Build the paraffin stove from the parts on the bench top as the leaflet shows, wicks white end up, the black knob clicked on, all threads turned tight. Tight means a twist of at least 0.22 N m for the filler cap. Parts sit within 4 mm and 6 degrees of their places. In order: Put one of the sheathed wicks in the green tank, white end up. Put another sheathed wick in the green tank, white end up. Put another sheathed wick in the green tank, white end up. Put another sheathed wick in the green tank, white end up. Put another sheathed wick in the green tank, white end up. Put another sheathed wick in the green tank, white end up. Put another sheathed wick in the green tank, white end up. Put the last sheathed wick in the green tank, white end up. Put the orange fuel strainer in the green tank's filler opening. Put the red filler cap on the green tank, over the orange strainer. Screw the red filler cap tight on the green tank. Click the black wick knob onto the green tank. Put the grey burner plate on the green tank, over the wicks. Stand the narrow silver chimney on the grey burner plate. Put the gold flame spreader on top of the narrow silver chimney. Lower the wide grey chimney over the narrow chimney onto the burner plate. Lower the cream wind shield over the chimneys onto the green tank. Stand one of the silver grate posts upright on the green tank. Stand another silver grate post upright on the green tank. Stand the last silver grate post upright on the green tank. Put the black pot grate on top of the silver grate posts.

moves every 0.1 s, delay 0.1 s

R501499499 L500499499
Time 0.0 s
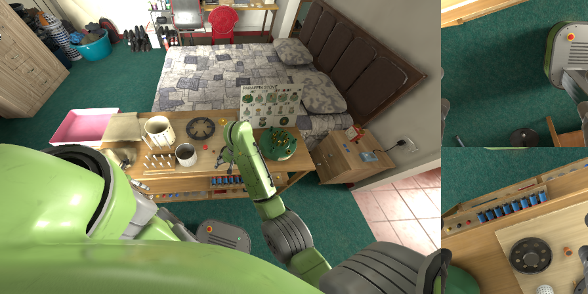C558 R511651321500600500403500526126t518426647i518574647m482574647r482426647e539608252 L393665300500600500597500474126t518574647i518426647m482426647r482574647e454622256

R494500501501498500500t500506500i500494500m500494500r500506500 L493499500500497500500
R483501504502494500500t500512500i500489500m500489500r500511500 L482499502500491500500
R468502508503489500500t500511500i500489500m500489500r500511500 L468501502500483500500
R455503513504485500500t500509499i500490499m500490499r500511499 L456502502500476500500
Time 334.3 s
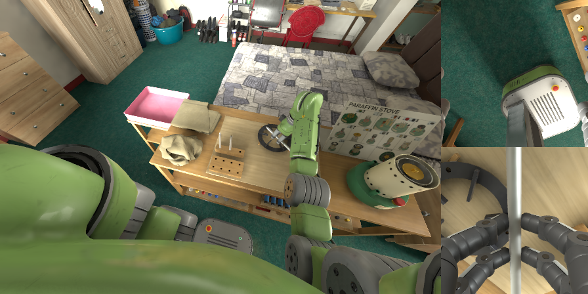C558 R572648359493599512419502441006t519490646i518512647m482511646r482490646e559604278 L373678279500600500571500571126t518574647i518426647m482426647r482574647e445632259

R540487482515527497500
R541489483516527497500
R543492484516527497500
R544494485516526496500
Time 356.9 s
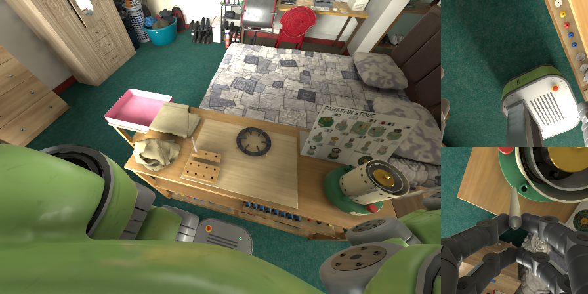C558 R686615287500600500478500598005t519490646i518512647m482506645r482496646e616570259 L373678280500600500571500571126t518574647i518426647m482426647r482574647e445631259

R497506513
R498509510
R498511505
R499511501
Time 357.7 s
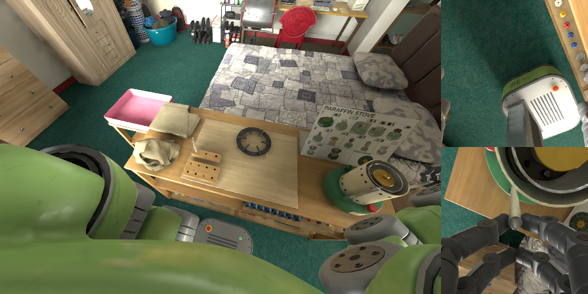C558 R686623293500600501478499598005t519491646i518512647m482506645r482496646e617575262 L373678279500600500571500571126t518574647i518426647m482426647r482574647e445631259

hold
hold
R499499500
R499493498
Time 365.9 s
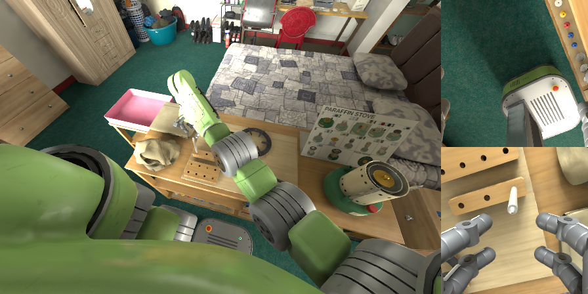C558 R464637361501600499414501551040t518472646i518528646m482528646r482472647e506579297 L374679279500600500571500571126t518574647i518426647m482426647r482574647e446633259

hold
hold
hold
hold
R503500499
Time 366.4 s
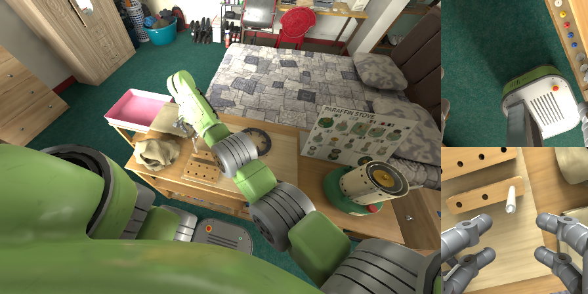C558 R464637362500600500414500550040t518472646i518528646m482528646r482472647e506580297 L373679279500600500571500571126t518574647i518426647m482426647r482574647e446633259

hold
hold
hold
R502507497t500502500i500498500m500498500r500502500
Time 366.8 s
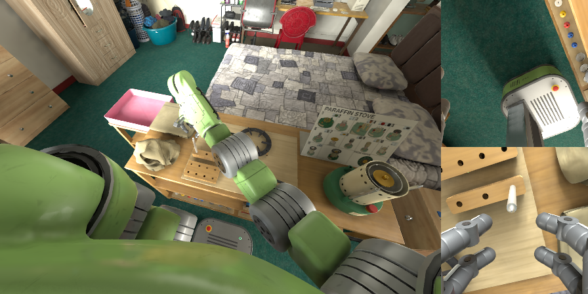C558 R464637362500600501413500550040t518472646i518528646m482528646r482472647e506580297 L373679279500600500571500571126t518574647i518426647m482426647r482574647e446633259

R503515497t500504500i500495500m500496500r500505500
R502519497t500504500m500496500
R501518499t500504500i500495500m500496500r500505500
R501517498t500504500i500495500m500496500r500505500
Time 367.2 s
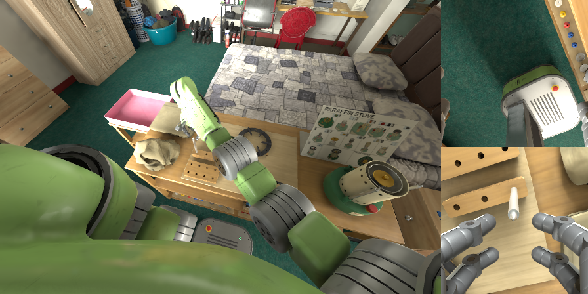C558 R465643361500600500414500550032t518476646i518524646m482524646r482476647e507583296 L373679279500600500571500571126t518574647i518426647m482426647r482574647e446633259

R501513498t500504500i500495500m500496500r500505500
R501506498500500501500t500504500i500495500m500496500r500505500
Rt500504500i500495500m500496500r500505500
R501499499t500504500i500495500m500496500r500505500
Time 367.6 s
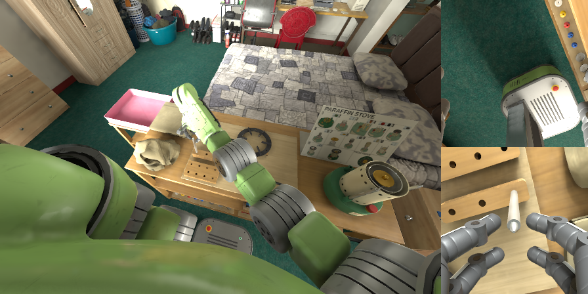C558 R465648361500600500413500550021t518481646i518518646m482520646r482482647e507586296 L373679279500600500571500571126t518574647i518426647m482426647r482574647e446633259

Rt500504500i500495500m500496500r500505500
Rt500504500i500495500m500496500r500505500
Rt500504500i500495500m500496500r500505500
Rt500504500i500495500m500496500r500505500
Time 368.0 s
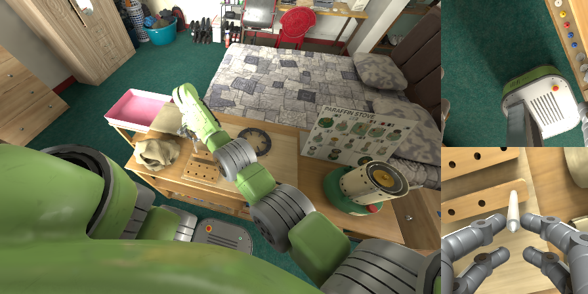C558 R465648361500600500413500550012t518486646i518513647m482516646r482487647e507586296 L373679279500600500571500571126t518574647i518426647m482426647r482574647e446633259

Rt500499500i500500499m500496500r500505500
Rt500499500i500500499m500496500r500505500
Rm500496501r500505500
Rm500496500
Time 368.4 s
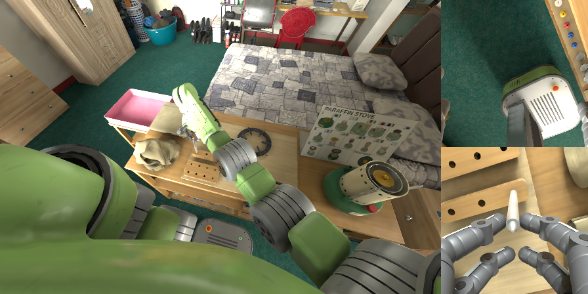C558 R465648361500600500413500550011t518486647i518512647m482511646r482493647e507586296 L373679279500600500571500571126t518574647i518426647m482426647r482574647e446633259

Rm500495500
Rt500503499i500497499m500496498r500504498
Rt500509496i500488495m500487494r500513493
Rt500515494i500480491m500480489r500521488
Rt500516493i500478489m500478488r500523487
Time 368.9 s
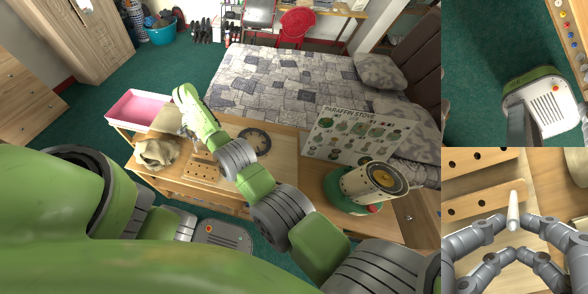C558 R465648361500600500413500550009t518487646i518512646m482508646r482496647e507586296 L373679279500600500571500571126t518574647i518426647m482426647r482574647e446633259

hold
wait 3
R502498498
hold
R501499498
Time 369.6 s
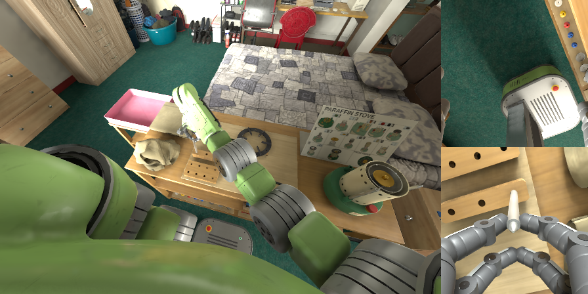C558 R465648361500600500413500550006t518489646i518511646m482507646r482497646e507586296 L373679279500600500571500571126t518574647i518426647m482426647r482574647e446633259

hold
hold
R501487498
R502474498
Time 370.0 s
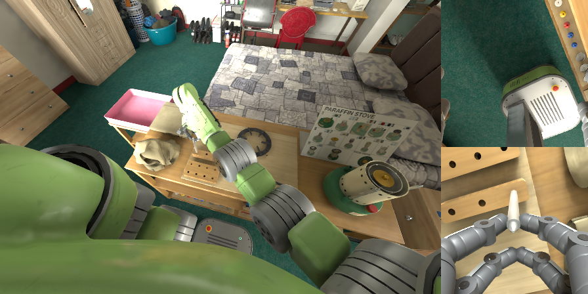C558 R465648361500600500413500550006t518489646i518511646m482507646r482497646e507586296 L373679279500600500571500571126t518574647i518426647m482426647r482574647e446633259

R503462498
R508457498
R523459498e511482499 Le499501500
R540468498
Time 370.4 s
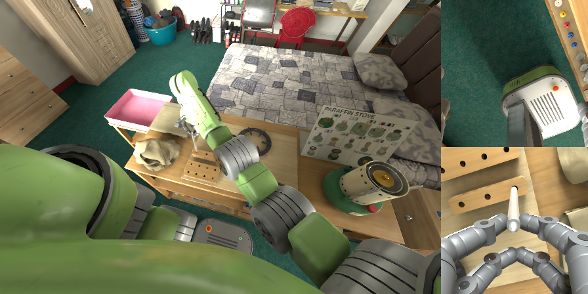C558 R466637361499600500413499550006t518489646i518511646m482507646r482497646e508581296 L373679279500600500571500571126t518574647i518426647m482426647r482574647e446633259

R555478497
R564484497499501499500
R567487497
R567487497
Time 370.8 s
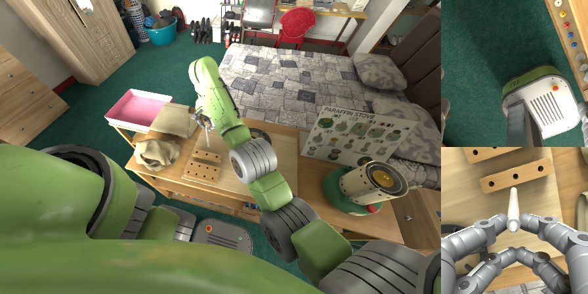C558 R484625361499600501414499550006t518489646i518511646m482507646r482497646e520581292 L374680279500600500571500571126t518574647i518426647m482426647r482574647e446633259

R567487497
R567487497499501499500e531488492 Le499501500
R568489496e531488492 Le499502500
R568490495e529494493
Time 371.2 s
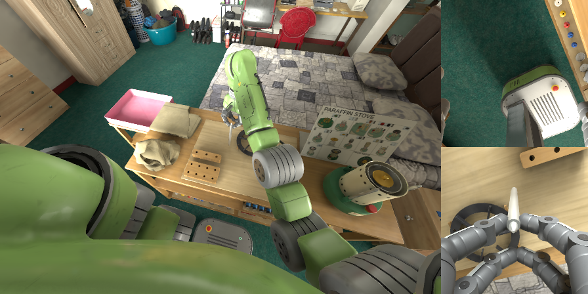C558 R515619360499600501414499551006t518489646i518511646m482507646r482497646e534579288 L373680279500600500570500571126t518574647i518426647m482426647r482574647e446634259

R567492493
R567493492499501499500
R568494490e527498494
R568495488e527501495
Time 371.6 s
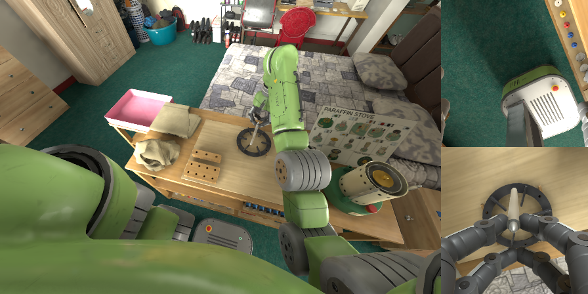C558 R543615358499600501415499552006t518489646i518511646m482507646r482497646e546577284 L373679279500600500570500571126t518574647i518426647m482426647r482574647e445634259

R567497488
R567497487
R567498486500501499500
R566498485e515500497 Le501496500
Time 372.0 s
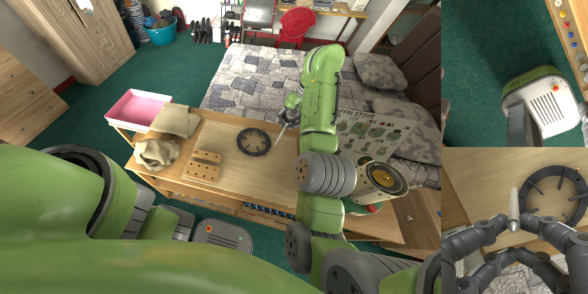C558 R567614354499600500415499552006t518489646i518511646m482507646r482497646e558577282 L373679279500600500571500571126t518574647i518426647m482426647r482574647e445634259

R565499485500501499500e528501499
R565500485e529500501
R565501484e530498500
R565501483500501499500e531496500
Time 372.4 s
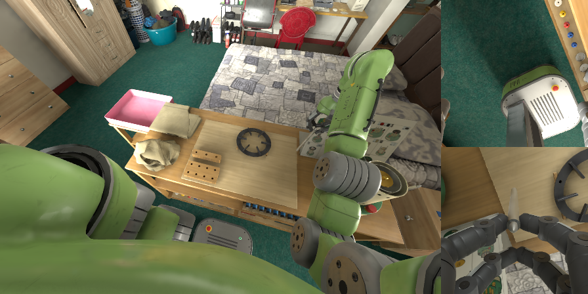C558 R599614348500600500415499553006t518489646i518511646m482507646r482497646e570577281 L373680279500600500571500571126t518574647i518426647m482426647r482574647e445634259

R565501482e532496500
R564502482500501499500e534496501
R564502482e535495501
R563502483500501499500e536493501
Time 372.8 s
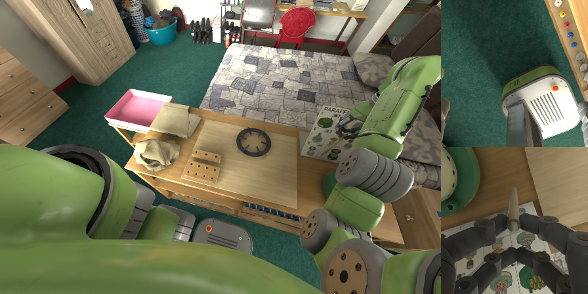C558 R627615340499600500416500554006t518489646i518511646m482507646r482497646e584575281 L373679279500600500571500571126t518574647i518426647m482426647r482574647e445634259

R557501484e533492501
R548501486501501499500e528493500
R534501489e521497500
R521500493e514503501 Le501497500
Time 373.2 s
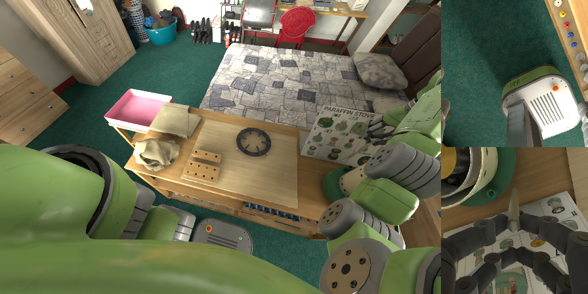C558 R651615334499600499417499555006t518489646i518511646m482507646r482497646e598570281 L373678279500600500571500571126t518574647i518426647m482426647r482574647e444633259

R510499497
hold
hold
hold
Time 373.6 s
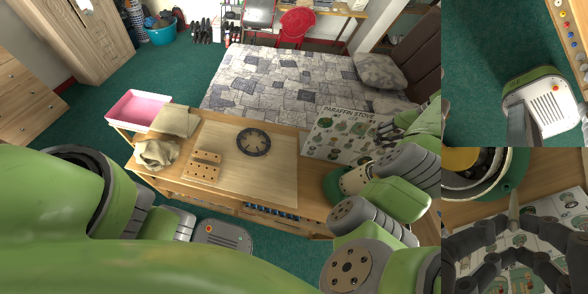C558 R657616332499600500417500556006t518489646i518511646m482507646r482497646e602571281 L373679279500600500571500571126t518574647i518426647m482426647r482574647e445633259

hold
R499499499
R498499499
R497499499
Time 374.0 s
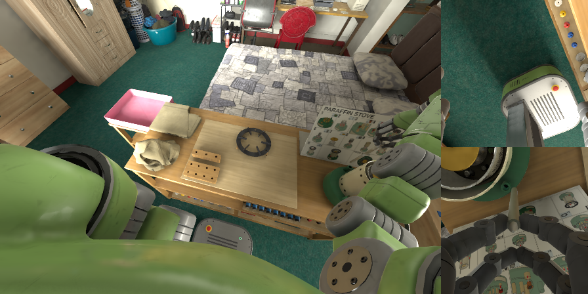C558 R657616332500600500417500556006t518489646i518511646m482507646r482497646e602571281 L373679279500600500571500571126t518574647i518426647m482426647r482574647e445633259

hold
hold
R499499499
hold
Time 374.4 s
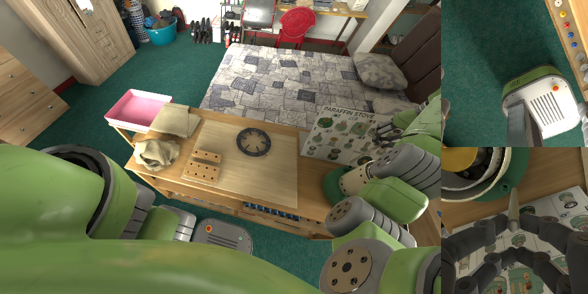C558 R656616332500600500417500556006t518489646i518511646m482507646r482497646e601572281 L373679279500600500571500571126t518574647i518426647m482426647r482574647e445633259

R502501497
R508503494
R510506492
R508508493
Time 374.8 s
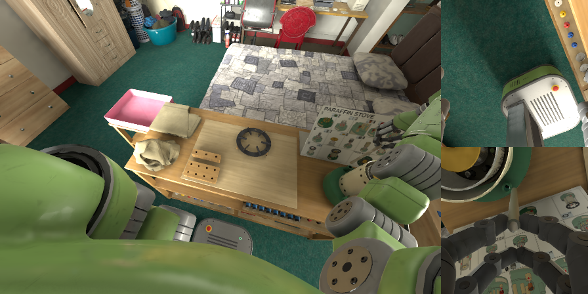C558 R658617331500600500417500556006t518489646i518511646m482507646r482497646e602572281 L373679279500600500571500571126t518574647i518426647m482426647r482574647e445633259

R505511494
R502512497500500499500
R499512499
R498511500
